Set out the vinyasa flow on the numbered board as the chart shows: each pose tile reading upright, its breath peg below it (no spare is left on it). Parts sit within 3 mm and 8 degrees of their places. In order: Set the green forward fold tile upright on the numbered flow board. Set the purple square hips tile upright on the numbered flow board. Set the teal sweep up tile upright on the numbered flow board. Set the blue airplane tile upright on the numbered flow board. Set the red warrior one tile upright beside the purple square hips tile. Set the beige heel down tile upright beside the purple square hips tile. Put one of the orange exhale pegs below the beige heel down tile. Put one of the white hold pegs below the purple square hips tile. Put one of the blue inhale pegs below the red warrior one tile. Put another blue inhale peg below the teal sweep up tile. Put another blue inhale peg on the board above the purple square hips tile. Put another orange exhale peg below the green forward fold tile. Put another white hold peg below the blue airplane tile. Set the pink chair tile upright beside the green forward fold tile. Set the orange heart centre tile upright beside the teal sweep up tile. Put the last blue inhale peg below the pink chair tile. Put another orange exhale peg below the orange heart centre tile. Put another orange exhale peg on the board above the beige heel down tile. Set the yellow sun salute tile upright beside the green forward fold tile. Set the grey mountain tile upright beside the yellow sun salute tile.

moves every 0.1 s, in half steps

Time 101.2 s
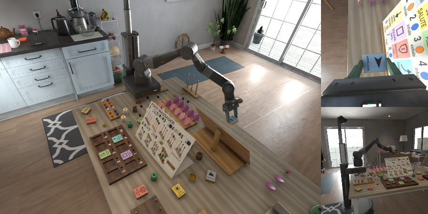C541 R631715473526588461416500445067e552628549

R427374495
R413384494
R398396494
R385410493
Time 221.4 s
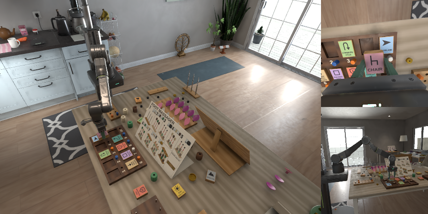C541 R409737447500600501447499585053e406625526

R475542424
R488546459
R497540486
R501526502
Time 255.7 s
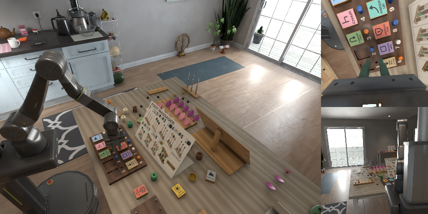C541 R444728414500600500593500537025e389594423

B528445529
B527448528
B525451526
B523455524
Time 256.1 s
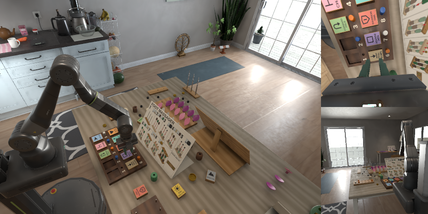C541 R462728409500600500589500545025e406594413

B521458522
B520462521
B518465519
B515470516
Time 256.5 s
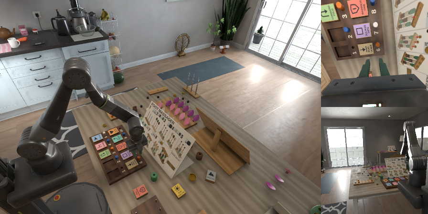C541 R475728407500600500587500550025e420594407

B513474514
B511478511
B508482509
B506487507
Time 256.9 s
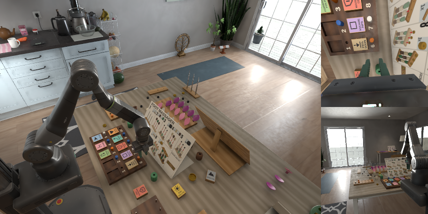C541 R482728405500600500585500553025e428594404

B504492505
hold
hold
hold
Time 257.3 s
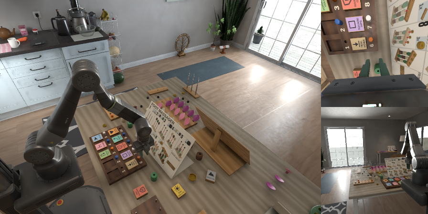C541 R483728406500600500585500553025e430594403

R483500522500502500505
R467504547500506500500
R448504576500516500500
R436506594500530500500
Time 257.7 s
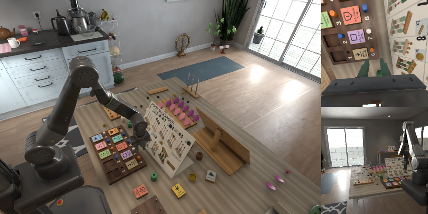C541 R475729418500600500589500546030e426593409

R427506604500542500500
R426508607500548500500
R427508610502552499500
R425508609500554500500
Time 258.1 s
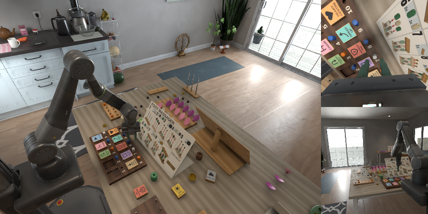C541 R460731441500600500599500511030e417592422

R425508609500554500500
R425508611502554499500
R425508611502554499500
R427508608503554501500
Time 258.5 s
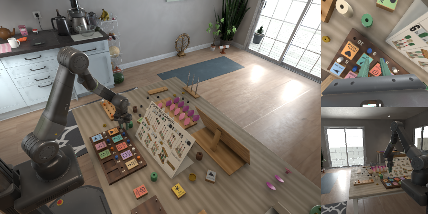C541 R444733464501600499596499472030e406594436

R427508608501554502500
R427508608501554502500
R427508608502554499500
R427508608502552499500
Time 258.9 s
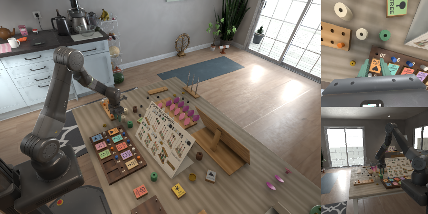C541 R428735488501600499578499437030e395599448

R427514608503550501500
R430518605501546502500
R438524593500532500500
R448530576502518499500
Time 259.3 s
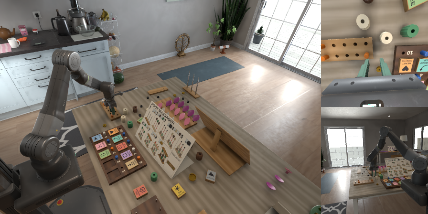C541 R414740510501600499557499418030e386607460

R468534545
R488534518503502501500
R496526501
R499514498
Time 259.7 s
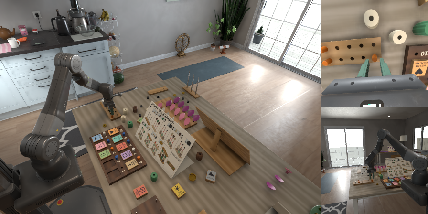C541 R411746514500600500555500417030e384613465

hold
hold
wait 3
R502498495
hold
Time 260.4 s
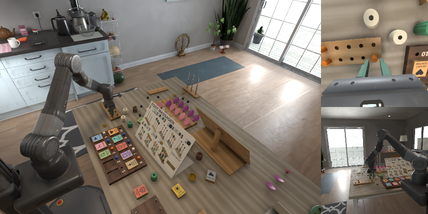C541 R411747514500600500556500417030e384614466

hold
hold
R499516496
R499532496
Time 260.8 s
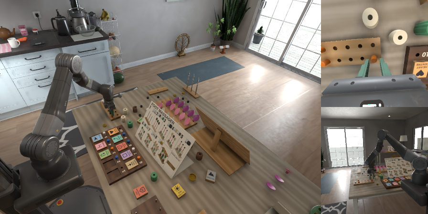C541 R411749513500600500556500417030e384614466

R499532496
R499520498
hold
R501500497
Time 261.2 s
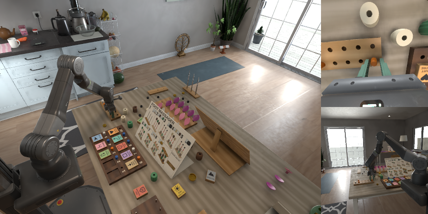C541 R411753513500600500556500417030e385618468

R501498497500500500469
hold
hold
hold
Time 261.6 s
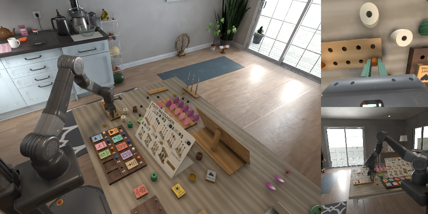C541 R411753513500600500556500417018e385618468

hold
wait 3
R499486498
R499470498
R500450494
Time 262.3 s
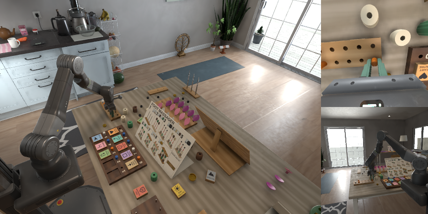C541 R411750513500600500556500417017e384616467

R504438488
R519428471
R533430448500502500500
R549448423
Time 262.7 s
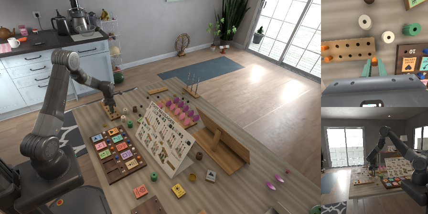C541 R415737508500600500555500417017e386605458

R558472406500502500500
R562498400
R560516406498502501500
R545536429497502499500
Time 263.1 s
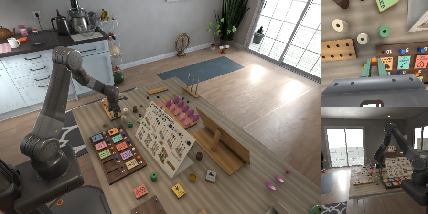C541 R428735488499600500554500416017e394599449

R528550457499502498500
R511548479
R502536493
R499520496
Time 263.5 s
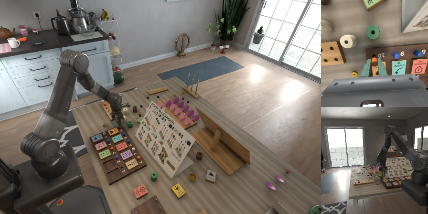C541 R432745482500600499553499415017e399604452

R499510498
R499504498
hold
hold
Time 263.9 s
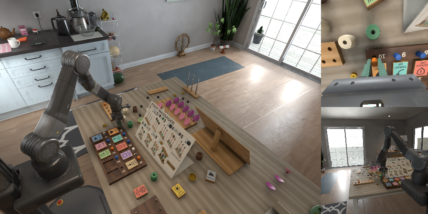C541 R432746482500600500553500415017e400606453

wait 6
R499500498
R499504498
R499510498
R499510498
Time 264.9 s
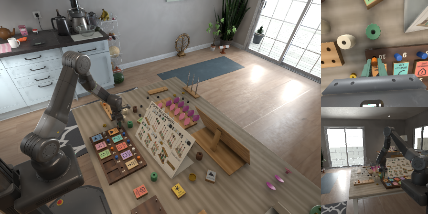C541 R432748482500600499553499415017e400607454

R499510498
R499510498
R499510498
R499510498
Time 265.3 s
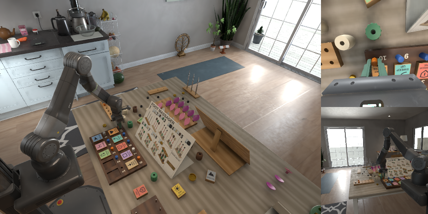C541 R432750482500600500553500415017e401608455

R499510498
R499510498
R499510498
R499510498
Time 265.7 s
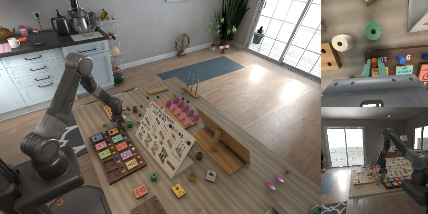C541 R431753482500600500553499415017e401610457

R499508498
R499508498
R499498498
hold
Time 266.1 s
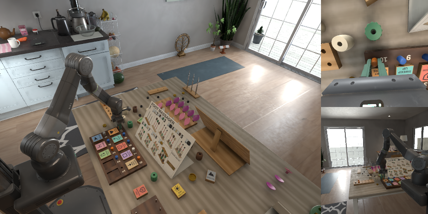C541 R432753483500600500553500415017e401610457

hold
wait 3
R501498497500500500510
R501498497500500500508
hold
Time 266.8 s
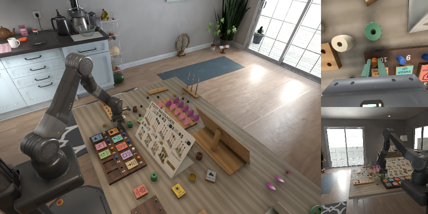C541 R432753482500600499553499415022e401610457

hold
R499498496
R499486496
R499470498
